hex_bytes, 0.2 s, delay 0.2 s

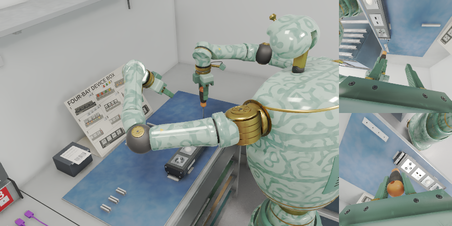R 102 690 1137, 0 100 1, 33 1 -94, 33. L -64 619 1064, 50 73 46, -68 0 73, 55. Base. Camera 904, -4 56 83, 100 8 0

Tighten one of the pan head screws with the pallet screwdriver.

7ED8057B4801810786FFF8008008008008008007F1800800800
